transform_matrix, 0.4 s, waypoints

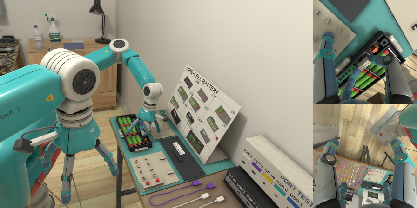R 345 -238 329, 0 0 -100, 0 100 0, 126, tips 0 -73 123, 72 0 123, 0 72 123, -72 0 123. L 446 249 40, -10 -14 -98, 46 -88 8, 26, tips 0 19 123, 80 0 120, 0 -21 123, -79 0 120. Base. Camera 484 -544 699, 1 85 -53, 99 6 11
right matrix: -1.000 0.000 -0.002 0.345 0.000 1.000 0.000 -0.238 0.002 0.000 -1.000 0.329; gripper: 0.126; thumb: 0.000 -0.073 0.123; index: 0.072 0.000 0.123; middle: 0.000 0.072 0.123; ring: -0.072 0.000 0.123
left matrix: 0.882 0.462 -0.098 0.446 0.446 -0.883 -0.145 0.249 -0.154 0.084 -0.985 0.040; gripper: 0.026; thumb: 0.000 0.019 0.123; index: 0.080 0.000 0.120; middle: 0.000 -0.021 0.123; ring: -0.079 0.000 0.120
base: 0.000 0.000 0.000

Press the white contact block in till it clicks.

right matrix: -1.000 0.000 -0.001 0.345 0.000 1.000 0.000 -0.238 0.001 0.000 -1.000 0.329
left matrix: 0.881 0.462 -0.104 0.446 0.445 -0.882 -0.155 0.249 -0.163 0.090 -0.982 0.038; gripper: 0.011; thumb: 0.000 0.013 0.121; middle: 0.000 -0.013 0.119
